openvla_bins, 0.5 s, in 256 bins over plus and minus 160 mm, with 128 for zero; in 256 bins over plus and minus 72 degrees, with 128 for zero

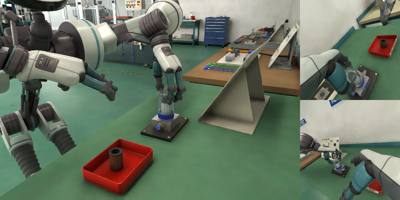R -168 -31 604, 23 39 89, 96 9 -28, 119, tips 22 -14 152, 30 130 154, 6 130 154. L 57 -17 771, 2 92 38, -51 -32 80, 47, tips 21 -24 153, 34 -93 155, 9 -90 154. Camera 393, -2 -93 -37

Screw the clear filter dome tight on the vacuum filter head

128 128 128 128 128 128 255 128 128 128 128 128 128 128 128 128 128 128 128 129 191 153 68 128 128 128 128 128 128 128 128 128
